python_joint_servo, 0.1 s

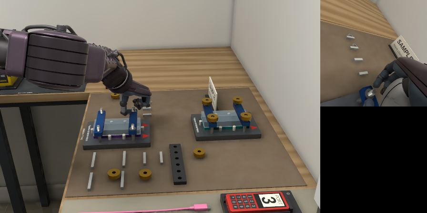R joints 94 54 -117 118 43 -44 69, 488 -143 46, 0 5 -100, 95 31 1, 12, tips 15 22 91, 14 56 92, 5 37 61, -8 35 52, -18 33 48. Torso joints 618. Base. Camera 190 -968 537, 36 80 -48, 91 -42 -2
arm.servo_j([1.636, 0.946, -2.047, 2.052, 0.755, -0.774, 1.210])
arm.gripper.move(0.012)
arm.move_thumb(0.015, 0.022, 0.091)
arm.move_index(0.014, 0.056, 0.092)
arm.move_middle(0.005, 0.037, 0.061)
arm.move_ring(-0.008, 0.035, 0.052)
arm.move_little(-0.018, 0.033, 0.048)
torso.move(0.618)
base.move(0.000, 0.000, 0.000)

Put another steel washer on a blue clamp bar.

arm.servo_j([1.664, 0.944, -2.035, 2.066, 0.791, -0.805, 1.213])
arm.gripper.move(0.015)
arm.move_thumb(0.015, 0.019, 0.091)
arm.move_index(0.014, 0.059, 0.092)
arm.move_middle(0.005, 0.037, 0.062)
arm.move_ring(-0.008, 0.035, 0.053)
arm.move_little(-0.018, 0.032, 0.049)
